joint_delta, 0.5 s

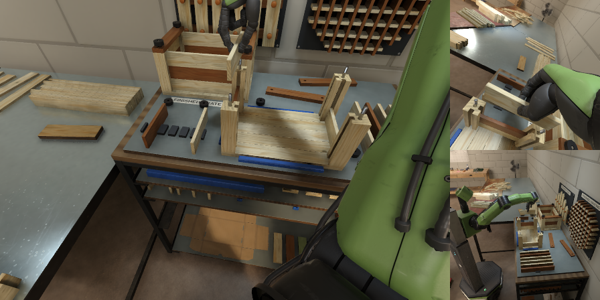R joints -21 138 74 68 118, 513 -359 1104, -9 14 -99, 73 68 3, 5, tips 15 37 124, 24 57 125, 6 57 125, -10 43 56. Torso joints 543. Base. Head -35 47. Camera 115 -46 1298, 56 -39 -73, -58 -82 0

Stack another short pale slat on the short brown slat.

R498488514499469495t501511496i499495498m499495498r500500500 B500500500
